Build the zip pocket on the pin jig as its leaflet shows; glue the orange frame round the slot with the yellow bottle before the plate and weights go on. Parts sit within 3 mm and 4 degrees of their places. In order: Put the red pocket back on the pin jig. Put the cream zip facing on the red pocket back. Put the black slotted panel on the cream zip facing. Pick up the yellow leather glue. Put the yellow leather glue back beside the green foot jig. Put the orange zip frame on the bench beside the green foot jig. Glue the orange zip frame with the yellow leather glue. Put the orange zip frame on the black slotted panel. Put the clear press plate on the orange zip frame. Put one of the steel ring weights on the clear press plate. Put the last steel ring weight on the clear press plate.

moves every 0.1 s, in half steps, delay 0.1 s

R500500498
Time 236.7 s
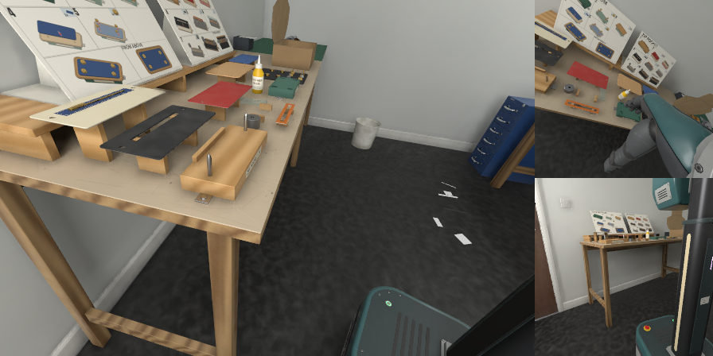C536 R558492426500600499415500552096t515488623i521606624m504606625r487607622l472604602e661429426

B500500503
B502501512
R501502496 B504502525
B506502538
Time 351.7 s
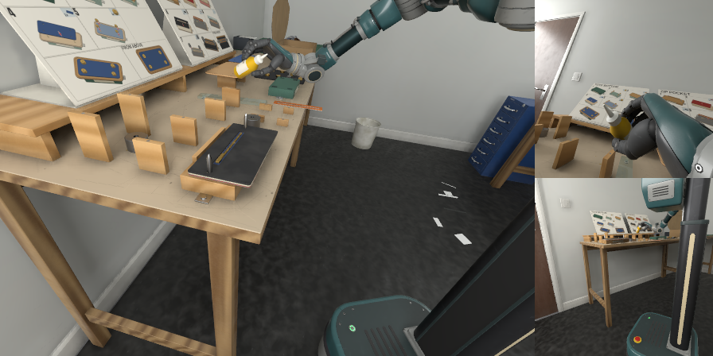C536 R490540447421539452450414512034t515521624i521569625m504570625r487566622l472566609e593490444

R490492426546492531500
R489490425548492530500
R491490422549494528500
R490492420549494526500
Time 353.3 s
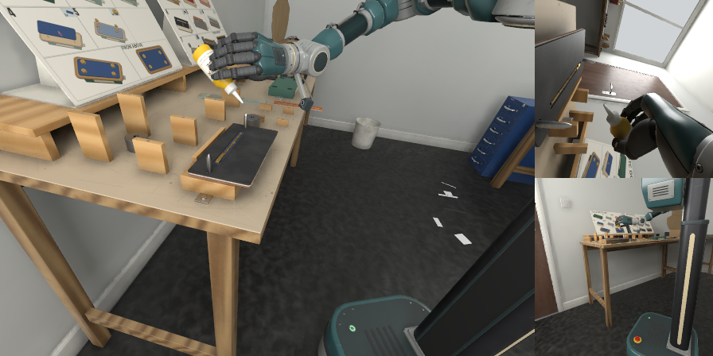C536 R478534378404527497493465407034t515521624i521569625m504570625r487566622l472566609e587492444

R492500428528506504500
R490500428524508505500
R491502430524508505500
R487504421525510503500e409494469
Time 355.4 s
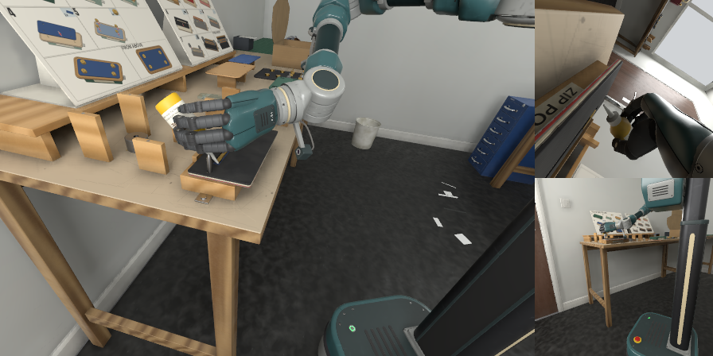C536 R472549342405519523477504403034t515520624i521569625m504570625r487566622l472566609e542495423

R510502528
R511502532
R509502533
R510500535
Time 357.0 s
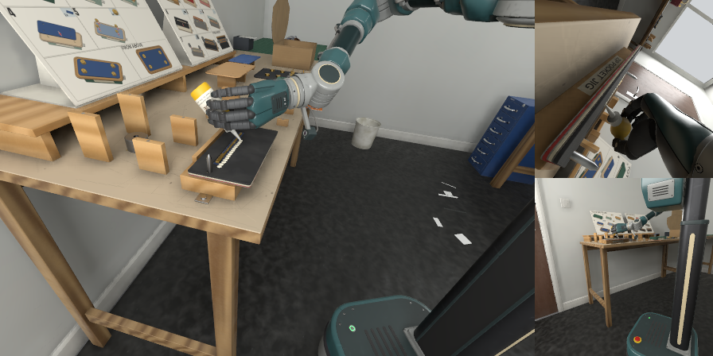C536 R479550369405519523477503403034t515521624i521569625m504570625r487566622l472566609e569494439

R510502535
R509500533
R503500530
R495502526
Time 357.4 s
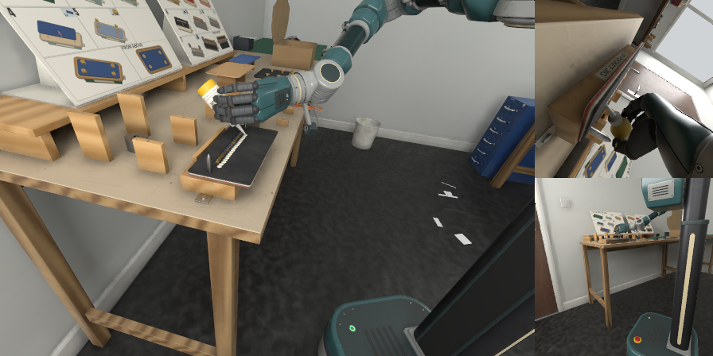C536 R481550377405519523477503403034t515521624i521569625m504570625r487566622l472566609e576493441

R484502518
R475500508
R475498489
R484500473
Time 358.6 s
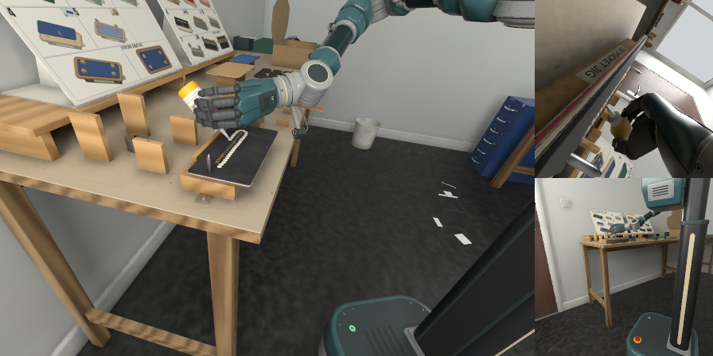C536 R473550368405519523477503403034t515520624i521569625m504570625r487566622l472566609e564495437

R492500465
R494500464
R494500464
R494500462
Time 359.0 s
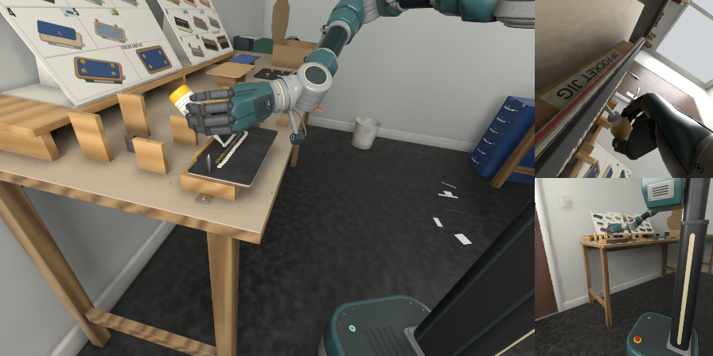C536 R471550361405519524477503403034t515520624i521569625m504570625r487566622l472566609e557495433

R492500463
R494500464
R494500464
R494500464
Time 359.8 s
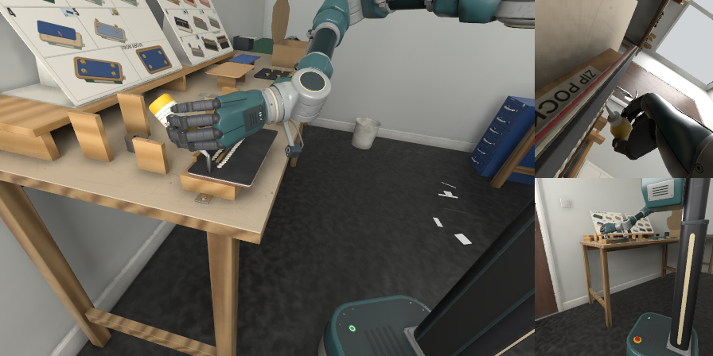C536 R468550346405519523477504403034t515520624i521569625m504570625r487566622l472566609e545497424

R525500484t499514497r501496498
R529496492
R522482499
R511466502r500498499
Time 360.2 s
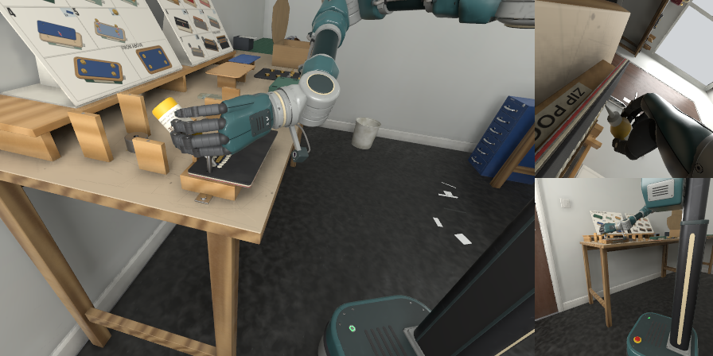C536 R472550343405519523477504403034t515520624i521569625m504570625r488565621l472566609e543498423

R502462502
R502470500
R502484498
R502494498
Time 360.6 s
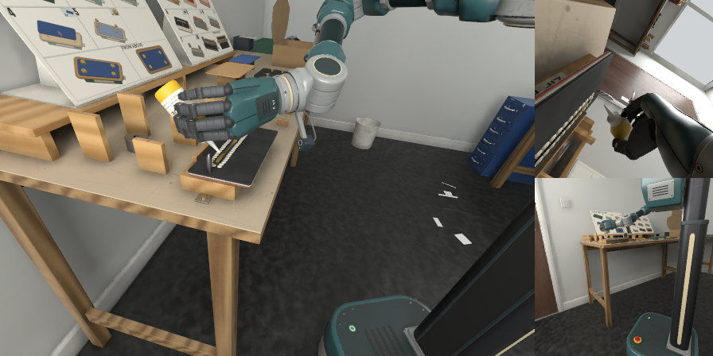C536 R473543343405520523477504403034t515520624i521569625m504570625r487566621l472566609e546495426

hold
hold
hold
R504486509496498501500
R506472527492494500500
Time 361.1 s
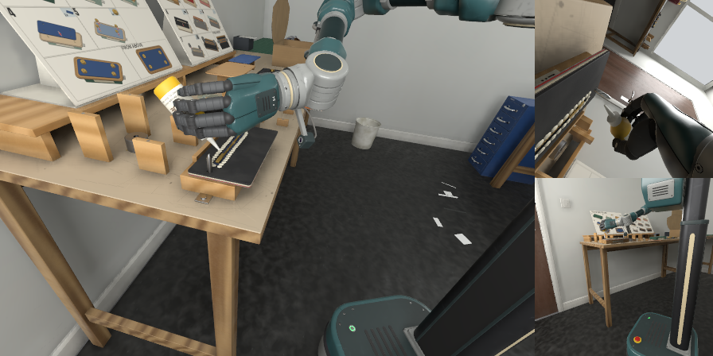C536 R473543343405519523477504403034t515520624i521569625m504570625r487566621l472566609e546495426

R512464561483488498500
R517468586477486497500
R518476592475486497500
R516486582477488497500
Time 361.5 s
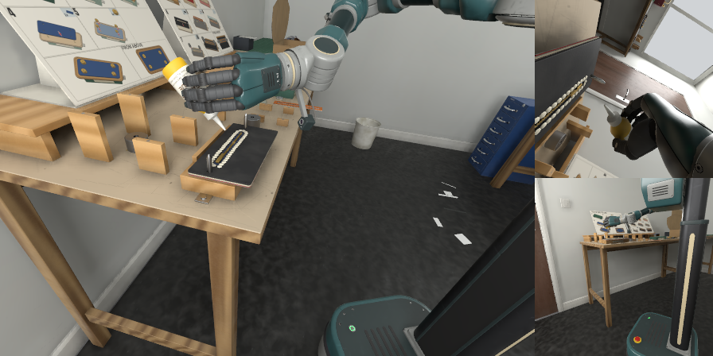C536 R474536354404522514484493402034t515520624i521569625m504570625r487566621l472566609e562493436

R513492577477490497500
R512494573475492497500
R514498571474494495500
R513498567474494495500
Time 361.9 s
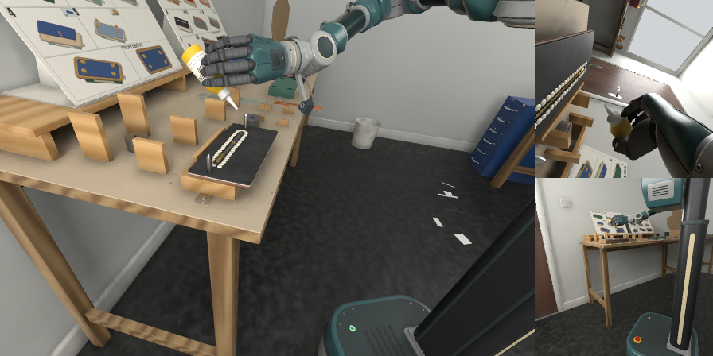C536 R477533370403525503491476403034t515520624i521569625m504570625r487566621l472566609e581492442

R513498575470494492500
R516498589461492490500
R520502600454492488500
R521504604449494485500
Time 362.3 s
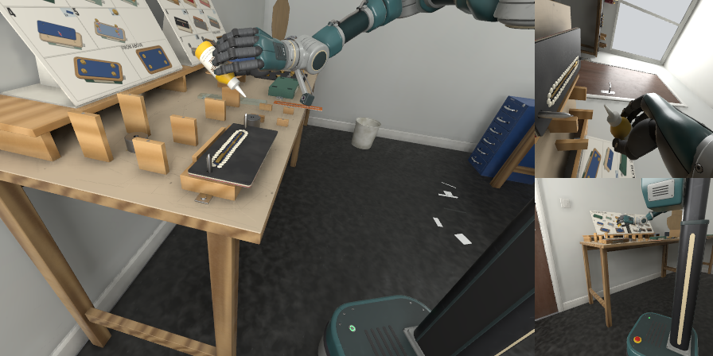C536 R480533386405529492493455411034t515520624i521569625m504570625r487566621l472566609e591490444

R519504602447496483500
R516504599447500481500
R515506595449502481500
R514506591450502478500e502504502
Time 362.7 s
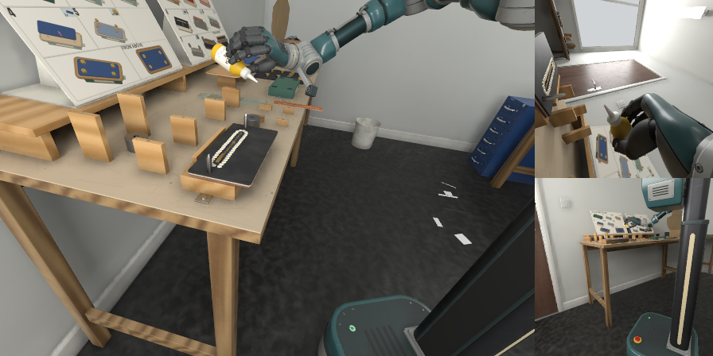C536 R484533408409534477489427432034t515520624i521569625m504570625r487566621l472566609e594488444

R515506587450504476500
R514506581450506476500
R513508579451508474500
R511510577453508474500
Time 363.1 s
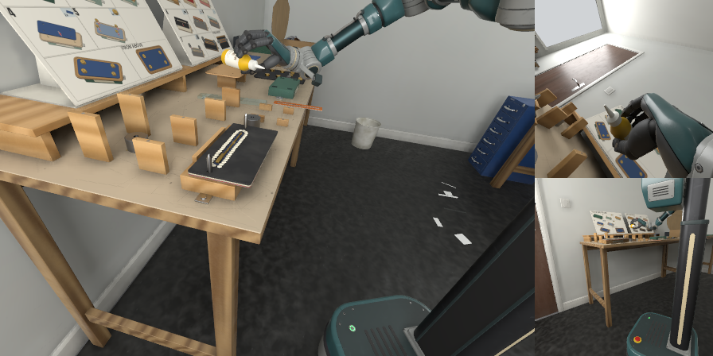C536 R487535426414538466475411463034t514520624i521569625m504570625r487566621l472566609e594488444

R513510575453508472500
R512510571455510471500
R511510569456512469500
R511510569456512469500
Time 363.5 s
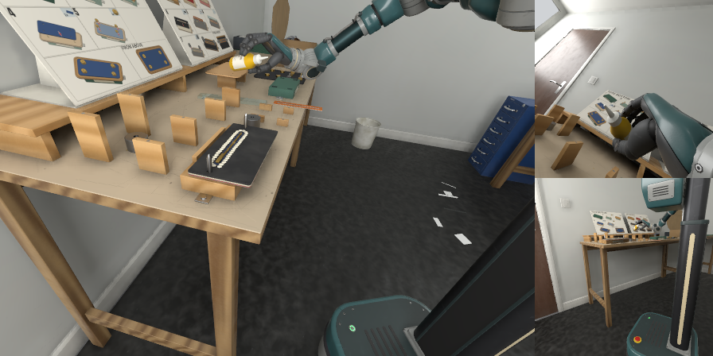C536 R490537442420541457456410495034t514520624i521569625m504570625r487566621l472566609e594488444

R511510567456512469500
R510512565458514468500
R510512563460514466500
R512514561459514464500
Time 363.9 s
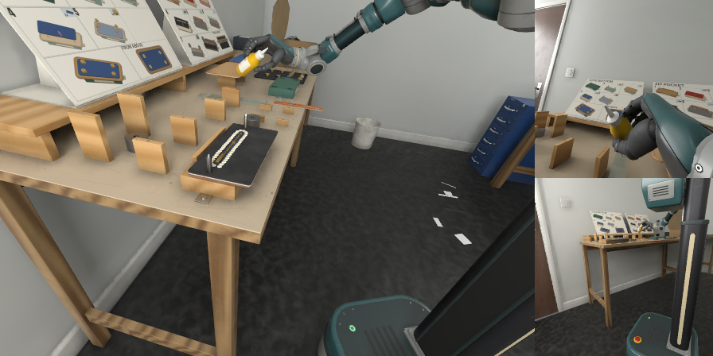C536 R492539456426544450438426526034t514520624i521569625m504570625r487566621l472566609e594486444

R512514561461516464500
R511516559463516463500
R511516557463516463500
R510518553463518463500
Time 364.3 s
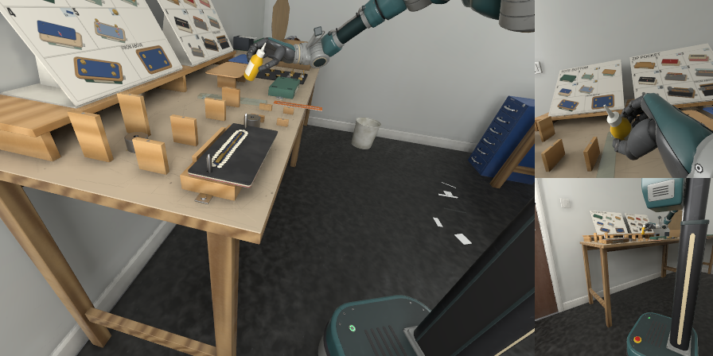C536 R494542469432547444426454550034t514520624i521569625m504570625r487566621l472566609e594485444

R510520553465518463500
R510524553467518462500
R509532551472516467500
R507542541484510481500t501514497r501498500
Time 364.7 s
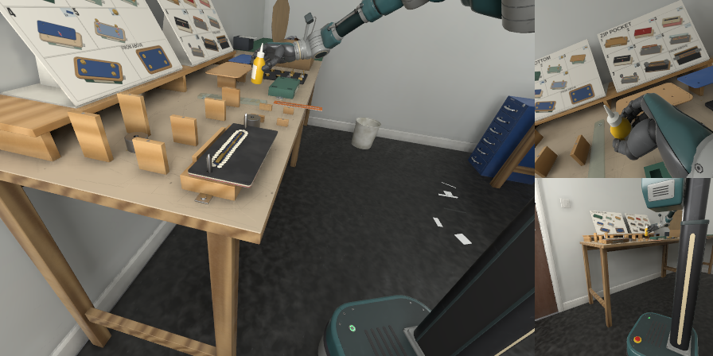C536 R496546480438550439426490566034t514520624i521569625m504570625r487566621l472566609e591484444

R504546528
R503540512
R502526502
hold
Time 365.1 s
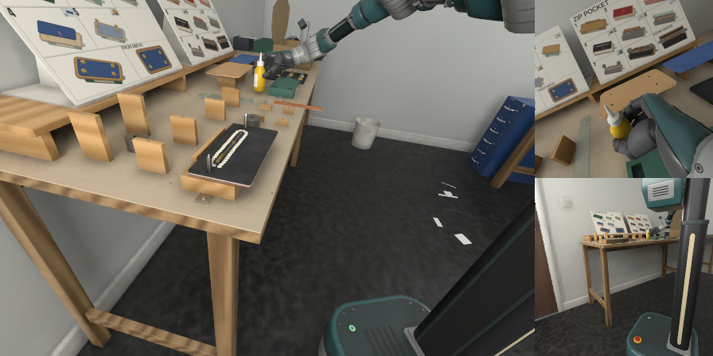C536 R497555487440550437428501570034t514521624i521569625m504570625r488566621l472566609e583491443

hold
Rt501512498i500494498
R502500500t500505500i500497500m500499500r500499500
Rt500499500i500501500m500501500r500501500
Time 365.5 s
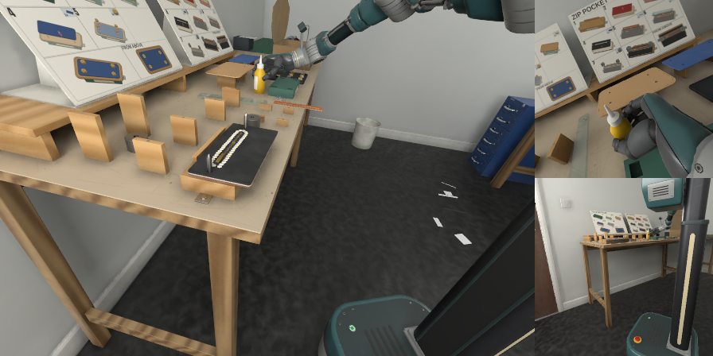C536 R497556487440550438428501570034t515521624i521569625m504570625r488566621l472566609e582492443

R504498499i500501500l500501500
R504498499t500499500i500502500m500502500r500502500l500503500
Rt500498500i500502500m500503500r500503500l500504500
R502498502t500496500i500505500m500505500r500505500l500506500
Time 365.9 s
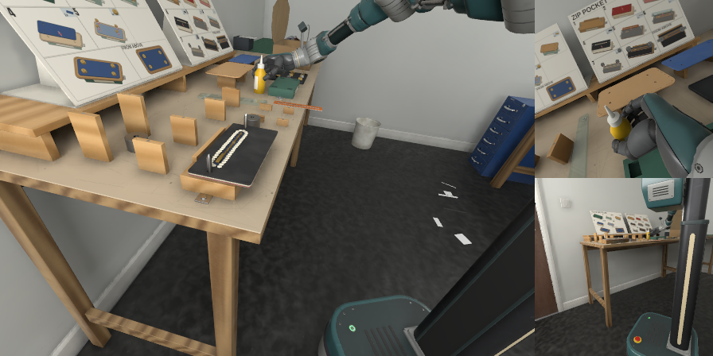C536 R498556487440550438428501570038t514518624i521571625m504572625r488568621l472567609e583492443

R502498502t500494500i500509500m500507500r500511500l500513500
R507496505t500496500m500506500r500511500
R514490509l500509500
R523482520t501500500
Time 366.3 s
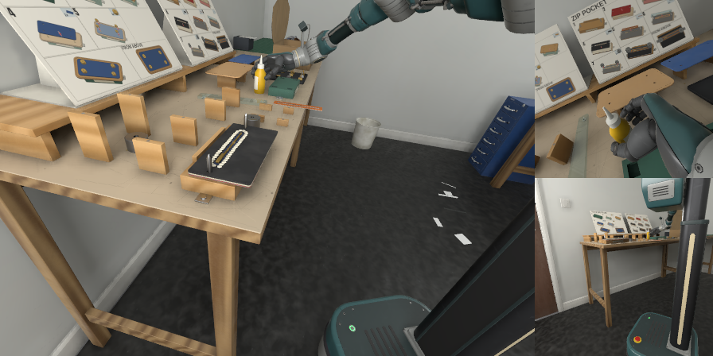C536 R498555488440550438428501570050t514513624i521579626m504579625r488578621l472580609e582492443

R528478525
R526482523
R518486515
R510494506
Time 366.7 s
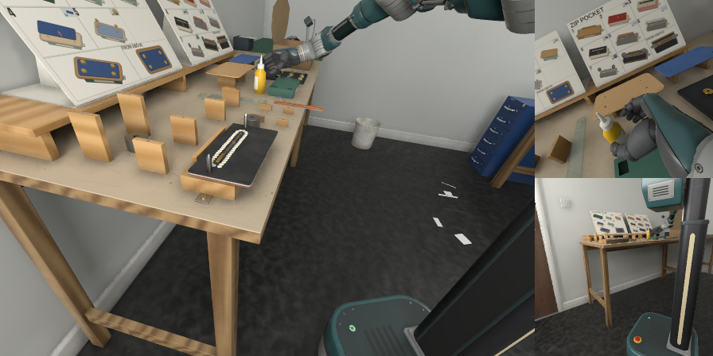C536 R503551493440550438428500570052t515513624i521580625m504580625r488581621l472583609e583491443

hold
R502500498
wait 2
Rt500497501i499504501m500496499r500499500
Rt500490501i498512501m501483489r500487496l501493500
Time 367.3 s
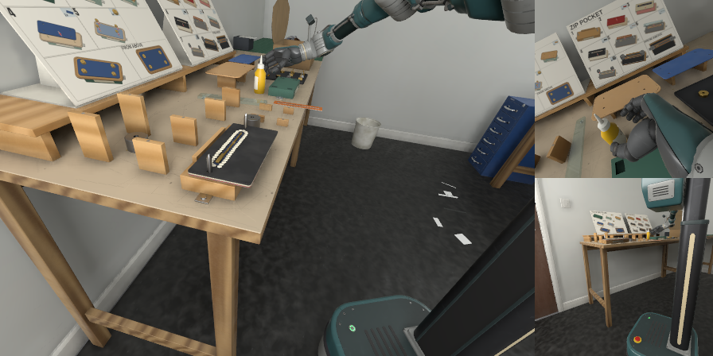C536 R504551494440550438428500570052t515513624i521580625m504580625r488581621l472583609e583491443

Rt500481500i496520499m502469471r501469480l505471493
Rt500479498i495519498m502469458r502461456l507457472
Rt500484497i496514497m502484465r502475452l505466457
Rt500492498m501494479r500491467l502486460
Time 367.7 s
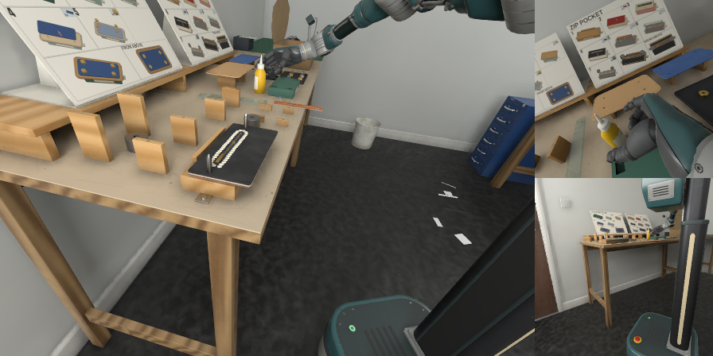C536 R504551494440550438428500570064t515495625i517600625m505549597r489549600l477553601e583491443

Rm500499491r501500487l500498480
Rr500501497l500500492
Rr501500498l500501497
Rr500500499l501500498
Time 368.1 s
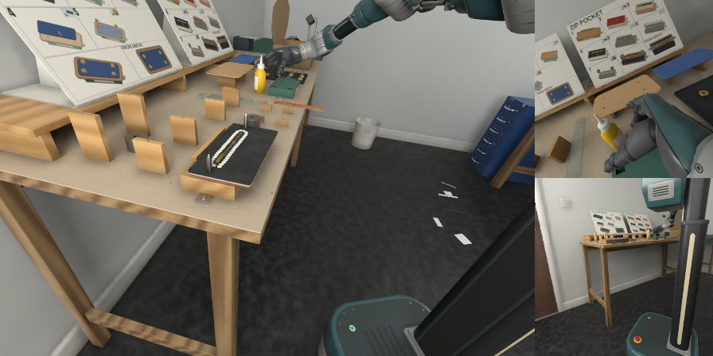C536 R504551494440550438428500570072t515487623i515606624m506544575r490540567l478538562e583491443

Rl501500499
hold
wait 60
R516496490504504499500t500508502i500491502
R535490482505508497500t500514502i500486502
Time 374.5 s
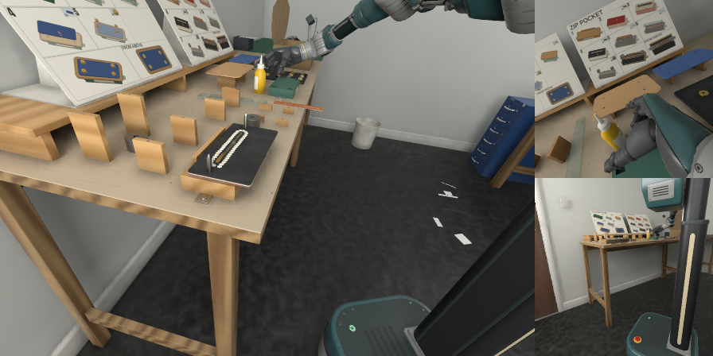C536 R504551494440550438428500570072t515488623i515606624m506544575r490540566l479539560e583491443

R554480474510514492500t500515500i500484498e587420503
R558480467513520487500t500511496i500488493
R559480462516526482500t500509491i500489485
R554484457516532478500t501512484i501489485
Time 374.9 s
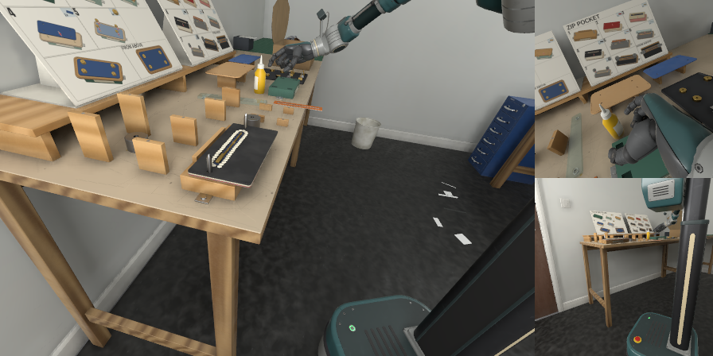C536 R515547489437559450437499578045t515505622i515586620m506544575r490540566l479539560e599477443

R545488455517534476500t501510486i502490490
R537494455514536472500t501510490i501497496
R531498456514536470500t500504496i500497499
R527502457512536471500t500503499i500498500
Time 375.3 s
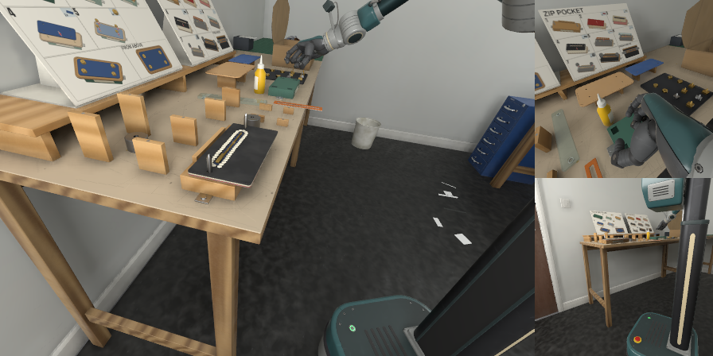C536 R524546481439575473459500591026t516518607i517575608m506544575r490540566l479539560e619465438

R525504457512536471500i500498500m500500499e541526493
R524508460509536467500t500504499i500496499m500500497r500500497l500500498e506502499
R523512458509536465500t500499500i500499500m500500499r500500499l500501500e480490504
R525518456507534466500t500501500i500497500l500501499
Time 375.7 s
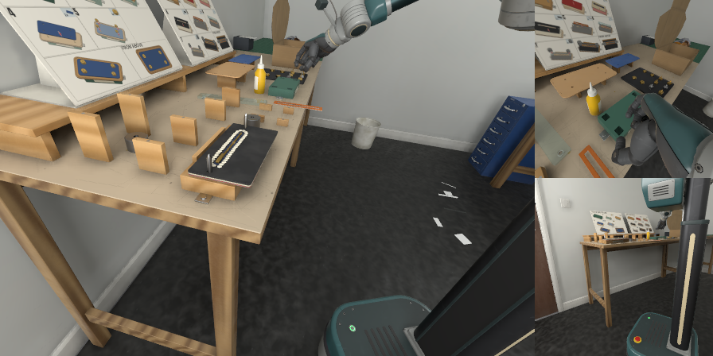C536 R529547474452588493483499599022t516521606i517572607m506544573r490540565l479539559e629469436

R526520453505532466500i500501500m500500502r500500502l500500501
R528524451502532463500i500501500r500500501
R531530446502530461500
R536534441499528459500
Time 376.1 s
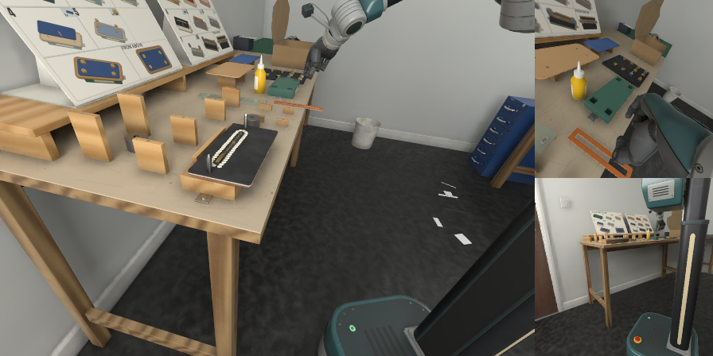C536 R536551464475597504506497600022t516521606i517572607m506544574r490540566l479539560e622468438

R535534445496522464500
R529530457494514473500
R521522473496508480500
R511510487
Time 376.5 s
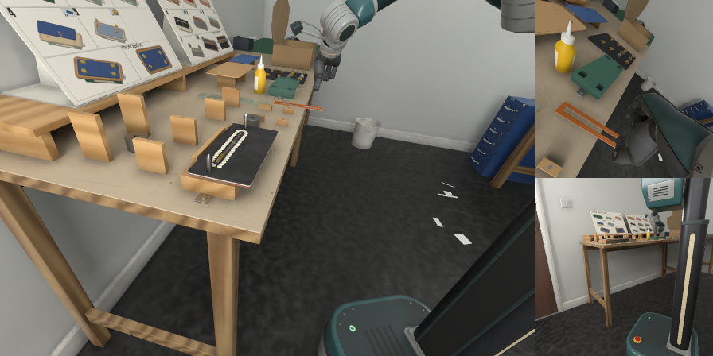C536 R543557454497600504518496598022t516521606i517573607m506544575r490540566l479539560e612470441

hold
R502502498
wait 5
R500502498
hold
hold
hold
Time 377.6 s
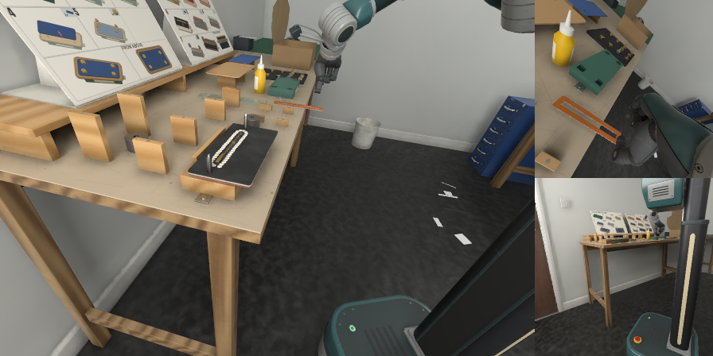C536 R544558453500600503519497598022t516521606i517573607m506544575r490540566l479539560e610471441

R488508503
R474516504
R457528508500502500500
R451538509
R457540508498502500500
